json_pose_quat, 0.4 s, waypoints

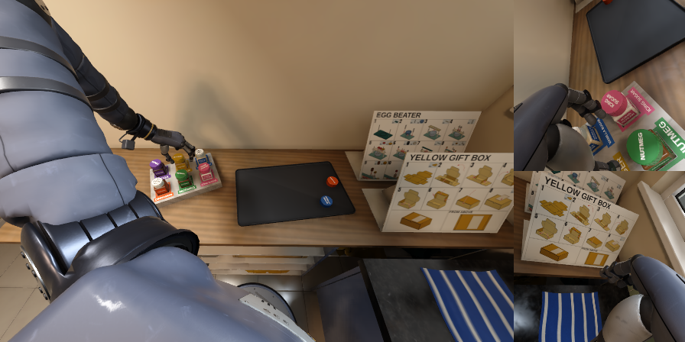R 379 -382 369, 0 0 -100, 100 0 0, 96, tips 15 -12 123, 21 106 124, 4 106 125, -13 107 122, -28 104 102. L 337 544 148, 0 1 -100, -76 65 0, 55, tips 15 -12 125, 23 -82 126, 6 -82 126, -10 -40 64, -22 -39 58. Base. Head 34 50. Camera 114 42 634, 53 35 -77, 55 -83 0
{"right": {"position": [0.379, -0.382, 0.369], "rotation": [0.000, 0.707, 0.707, -0.001], "gripper": 0.096, "thumb": [0.015, -0.012, 0.123], "index": [0.021, 0.106, 0.124], "middle": [0.004, 0.106, 0.125], "ring": [-0.013, 0.107, 0.122], "little": [-0.028, 0.104, 0.102]}, "left": {"position": [0.337, 0.544, 0.148], "rotation": [0.003, -0.415, 0.910, 0.001], "gripper": 0.055, "thumb": [0.015, -0.012, 0.125], "index": [0.023, -0.082, 0.126], "middle": [0.006, -0.082, 0.126], "ring": [-0.010, -0.040, 0.064], "little": [-0.022, -0.039, 0.058]}, "base": [0.000, 0.000, 0.000], "head": [0.585, 0.879]}

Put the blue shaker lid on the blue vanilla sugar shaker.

{"right": {"position": [0.379, -0.381, 0.370], "rotation": [0.000, 0.707, 0.707, 0.000]}, "left": {"position": [0.383, 0.432, 0.130], "rotation": [0.003, -0.507, 0.862, -0.002], "thumb": [0.015, -0.011, 0.124], "ring": [-0.010, -0.040, 0.066], "little": [-0.022, -0.040, 0.059]}, "head": [0.584, 0.879]}
